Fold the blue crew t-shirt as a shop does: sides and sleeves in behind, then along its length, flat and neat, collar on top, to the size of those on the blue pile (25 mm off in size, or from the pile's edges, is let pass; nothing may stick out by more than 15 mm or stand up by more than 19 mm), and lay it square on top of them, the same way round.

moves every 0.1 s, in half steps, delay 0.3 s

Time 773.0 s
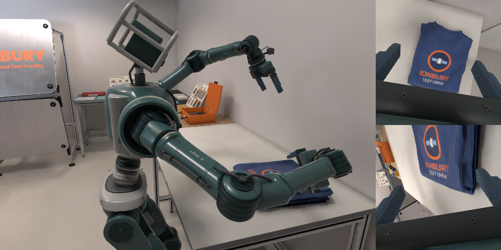C516 R592596435498560580523578442110e525569359 L587537503552585508525494403110e508508551

R509450508484504488500
R510450510484504488500
R510450513483506487500
R508448514483506487500
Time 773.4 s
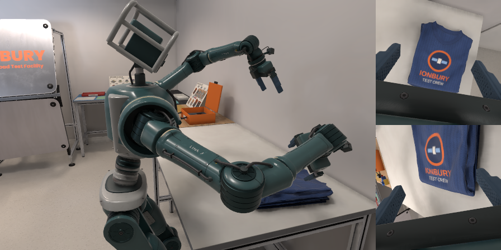C516 R594587436506568573527570433110e526565359 L587537503552585508525494403110e508508551

R509446516481504488500
R512448516481504488500
R511448519483506487500
R509446520483506487500
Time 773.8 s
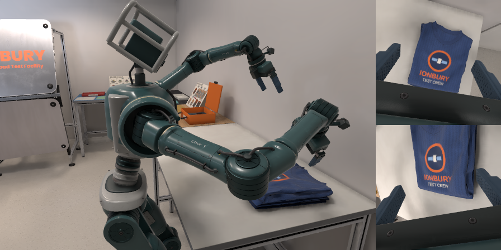C516 R596576439516575564530558424110e529559361 L587537503552585508525494403110e508508551

R510444522481506488500
R511444523480506486500
R511442523480506486500
R511442526480506486500
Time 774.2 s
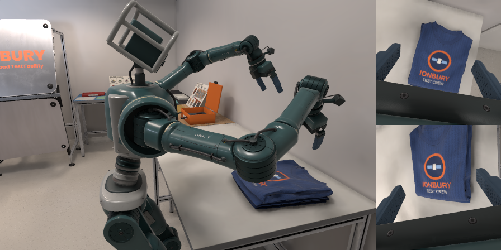C516 R598564443526581552532544416110e534551367 L587537503552585508525494403110e508508551

R510442529480506486500
R510440529480506486500
R511438531480506486500
R511442531483504487500
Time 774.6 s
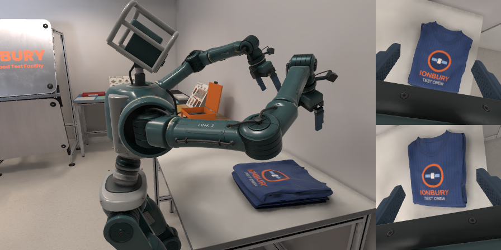C516 R600551448536585539531528409110e539542375 L587537503552585508525494403110e508508551

R505466520488502491500
R501488506
L502500499
hold
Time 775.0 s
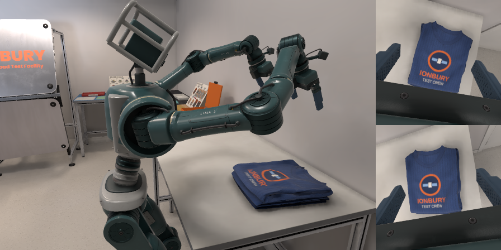C516 R603537455547585524530510405110e542530388 L587537503552585508525494403110e508508551

R498504501500498500460 L498504501500502500460
R492526502497488502460 L494526501505512504460
R485550502491476505460 L488548503507524508460
R483562503488470507460 L485558502506528510460
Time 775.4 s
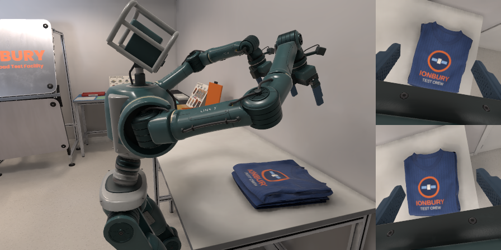C516 R603537455548585523529509405110e542530388 L588537503552585508525494403110e508508551

R483560503490470506467 L485560502506530510465
R483558503491470505500 L485558502505530509500
R482558501491470505500 L485558502505528509500
R483556503491470505500 L485556502505528509500
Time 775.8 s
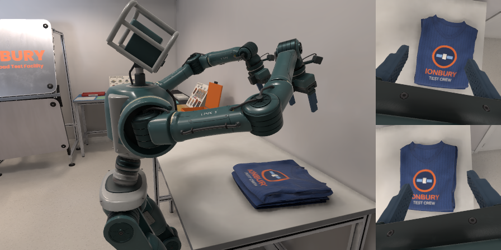C516 R600547456540588524545504411075e543536385 L585547504548588503508499400078e509513557

R483554503493472504500 L486556504505530509500
R483554503493472504500 L488554503502530508500
R483554503493472504500 L487554501501528506500
R485552502496472505500 L487554501503528505500
